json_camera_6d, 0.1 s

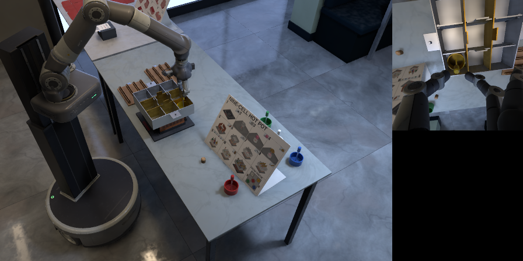R -70 -209 1791, -1 66 75, -35 -71 61, 33, tips 0 -29 176, 30 123 159, 0 27 178, -30 121 160. Base. Camera 2199, 0 -69 -73
{"arm": {"position": [-0.070, -0.209, 1.791], "rotation": [-0.935, 0.259, -0.240, -0.353, -0.706, 0.613], "gripper": 0.033, "thumb": [0.000, -0.029, 0.176], "index": [0.030, 0.123, 0.159], "middle": [0.000, 0.027, 0.178], "ring": [-0.030, 0.121, 0.160]}, "base": [0.000, 0.000, 0.000]}

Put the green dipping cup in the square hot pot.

{"arm": {"position": [-0.089, -0.219, 1.775], "rotation": [-0.936, 0.257, -0.242, -0.353, -0.707, 0.613], "gripper": 0.033, "thumb": [0.000, -0.029, 0.176], "index": [0.030, 0.126, 0.156], "middle": [0.000, 0.026, 0.178], "ring": [-0.030, 0.125, 0.156]}, "base": [0.000, 0.000, 0.000]}
